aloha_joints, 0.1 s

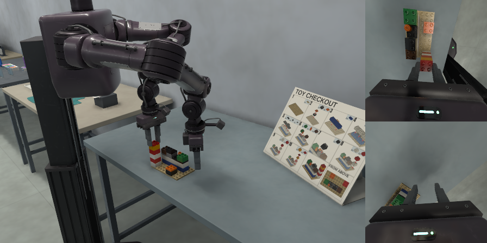R joints 87 34 -117 106 -63 -10 -18, 405 -136 94, 0 0 -100, -4 -100 0, 44. L joints 86 9 -116 122 -69 -18 -27, 241 17 116, -1 0 -100, -75 -67 0, 31. Torso joints 872. Base. Camera 376 -1151 658, -1 93 -37, 100 -1 -7
[1.498, 0.148, -2.032, 2.135, -1.201, -0.306, -0.467, 0.28, 1.517, 0.596, -2.041, 1.844, -1.096, -0.180, -0.310, 0.40, 0.872, 0.000, 0.000, 0.000]

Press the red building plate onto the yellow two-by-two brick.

[1.500, 0.144, -2.032, 2.136, -1.204, -0.311, -0.461, 0.00, 1.516, 0.595, -2.042, 1.842, -1.095, -0.180, -0.311, 0.40, 0.872, 0.000, 0.000, 0.000]
